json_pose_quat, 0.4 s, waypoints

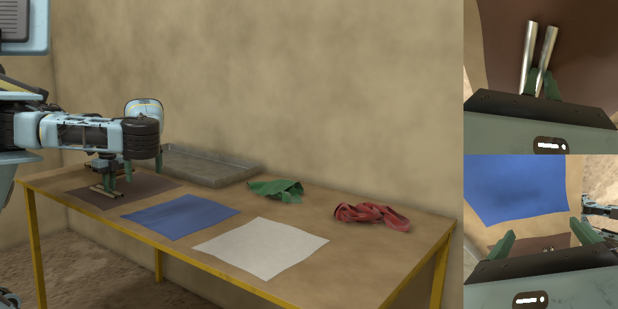R 438 -287 931, 0 0 -100, -100 -1 0, 110. L 456 -47 819, 0 0 -100, 100 2 0, 16. Base. Camera -407 -1411 1366, 73 64 -26, 66 -75 1
{"right": {"position": [0.438, -0.287, 0.931], "rotation": [0.002, -0.712, 0.702, -0.001], "gripper": 0.110}, "left": {"position": [0.456, -0.047, 0.819], "rotation": [0.000, 0.701, 0.713, -0.003], "gripper": 0.016}, "base": [0.000, 0.000, 0.000]}

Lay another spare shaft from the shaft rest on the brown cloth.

{"right": {"position": [0.437, -0.287, 0.931], "rotation": [0.002, -0.709, 0.706, -0.002]}, "left": {"position": [0.456, -0.047, 0.817], "rotation": [-0.001, 0.697, 0.717, -0.003], "gripper": 0.026}}
